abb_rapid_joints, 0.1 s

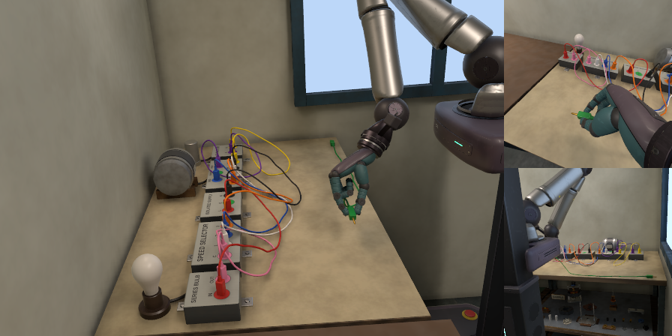R joints 40 55 39 141 -9 -38 -1, 393 120 87, 1 52 -86, 100 -3 -1, 1, tips 15 35 124, 16 59 125, 7 44 65, -10 41 58, -21 41 53. Torso joints 716. Base. Camera 600 985 580, 0 -92 -40, -100 3 -8
MoveAbsJ [39.7,54.5,39.4,140.7,-9.5,-38.2,-1.3], vmax, fine, tool0;
g_MoveTo 1.3;
Set_thumb [15.3,35.4,124.0];
Set_index [15.7,59.1,125.1];
Set_middle [6.7,44.3,65.1];
Set_ring [-9.6,40.8,57.8];
Set_little [-21.4,40.6,52.7];
Set_torso [716.2];
Set_base [0.0,0.0,0.0];

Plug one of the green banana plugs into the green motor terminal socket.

MoveAbsJ [39.1,39.0,38.5,135.8,-3.0,-22.7,-1.9], vmax, fine, tool0;
g_MoveTo 0.0;
Set_thumb [15.9,47.6,120.2];
Set_index [17.5,46.7,120.8];
Set_middle [6.7,44.3,62.6];
Set_ring [-9.7,41.3,56.8];
Set_little [-21.2,41.0,51.9];
Set_base [0.1,0.0,0.0];
